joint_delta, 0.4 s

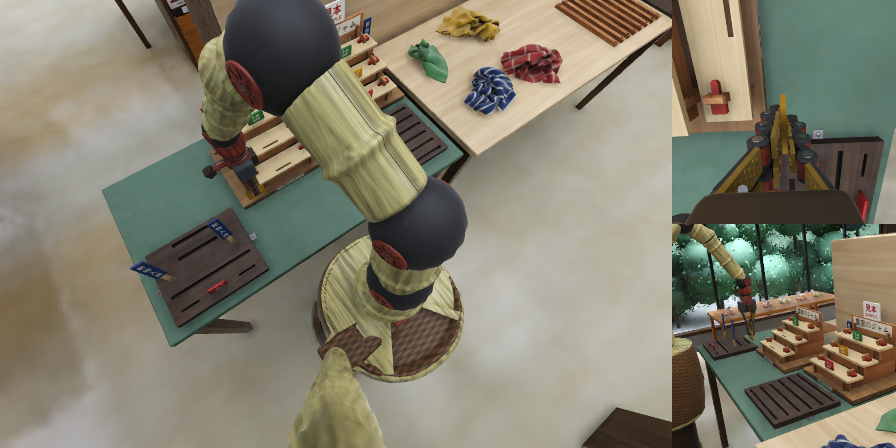R joints -15 9 38 98 1 35 104, 515 132 126, -1 1 -100, -100 -1 1, 5. Torso joints 248. Base. Camera 23 162 911, 29 -21 -93, -57 -82 0

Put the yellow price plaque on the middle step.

R599570453400488576410495 B500500500
